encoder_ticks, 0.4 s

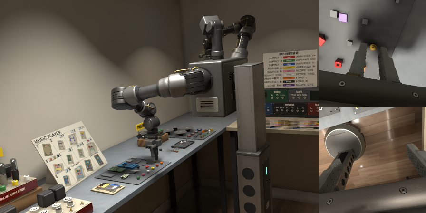R joints 9 135 5 128 -69 43 135, 305 -465 436, 0 0 -100, 0 -100 0, 110. L joints 83 18 -116 111 -66 -16 3, 412 142 26, 0 0 -100, 4 -100 0, 22. Torso joints 791. Base. Camera -643 1602 623, 55 -82 -16, -83 -55 -9
2150,3584,2107,3510,1265,2538,3588,110,2988,2256,730,3309,1299,1864,2080,22,791,0,0,2048

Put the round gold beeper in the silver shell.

2150,3584,2107,3510,1265,2538,3588,110,2974,2255,725,3293,1308,1855,2065,22,791,0,0,2048
